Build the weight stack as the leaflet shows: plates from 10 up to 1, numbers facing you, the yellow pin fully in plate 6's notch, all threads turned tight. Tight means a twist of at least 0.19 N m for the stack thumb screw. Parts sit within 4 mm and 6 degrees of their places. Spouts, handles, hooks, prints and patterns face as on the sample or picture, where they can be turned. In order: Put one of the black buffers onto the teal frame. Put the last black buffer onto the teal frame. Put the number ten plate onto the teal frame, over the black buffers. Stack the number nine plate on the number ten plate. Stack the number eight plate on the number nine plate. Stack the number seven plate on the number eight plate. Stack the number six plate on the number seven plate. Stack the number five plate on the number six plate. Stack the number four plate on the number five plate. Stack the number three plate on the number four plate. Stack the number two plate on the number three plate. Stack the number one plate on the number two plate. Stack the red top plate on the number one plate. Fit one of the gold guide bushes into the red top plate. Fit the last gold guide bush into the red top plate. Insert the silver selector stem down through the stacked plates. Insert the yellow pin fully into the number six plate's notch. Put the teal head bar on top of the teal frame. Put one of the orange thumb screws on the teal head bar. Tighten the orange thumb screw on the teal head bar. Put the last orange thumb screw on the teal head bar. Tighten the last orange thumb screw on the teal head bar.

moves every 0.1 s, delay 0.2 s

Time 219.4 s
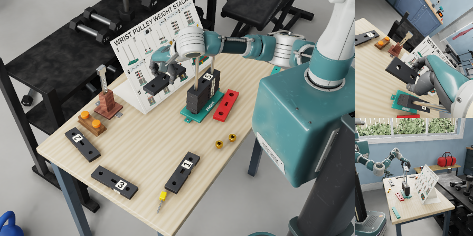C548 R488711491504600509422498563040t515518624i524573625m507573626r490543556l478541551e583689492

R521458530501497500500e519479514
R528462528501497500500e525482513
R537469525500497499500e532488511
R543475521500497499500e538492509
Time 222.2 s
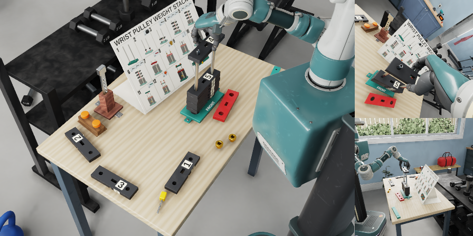C548 R521707514505599510417498555040t514518625i523573625m505572625r490543556l478541551e618687497

R500544498
R500543498
R499541498e506515490
R499534498e504512492
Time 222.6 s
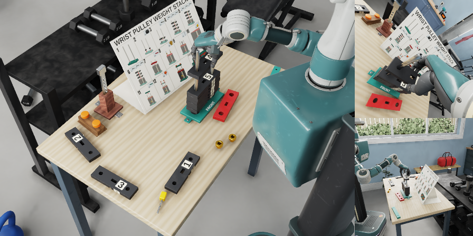C548 R521729514505599510417498555040t514518625i523573625m505572625r490543556l478541551e621696492

R500526499e503509494
R500517498e502507496
R500511498e501504497
R499504498e500502499
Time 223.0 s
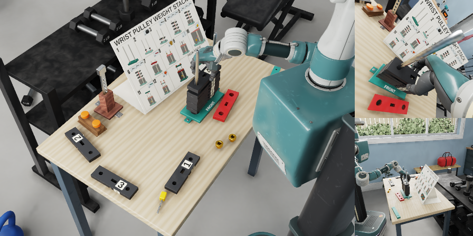C548 R521739514505599510417498555040t514518625i523573625m505572625r490543556l478541551e622700489

R499500498
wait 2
R500500499t500518496i500492498m500491497
Rt501500500i500499500m500499500
Rt500499500i500501500m500501500
Rt500499500i500502500m500501500
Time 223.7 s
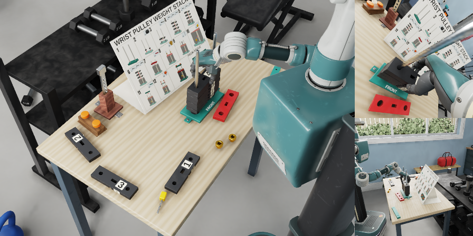C548 R521741514504599510417498555041t514517624i524573625m505573625r490543556l478541551e622701489

Rt500499500i500502500m500502500
Rt500498500i500503500m500503500
Rt500493500i500508500m500508500r500498504l500499503
Rt500495500i500506500r500499503
Rt501498500i500504500m501504500r500498507l501498506
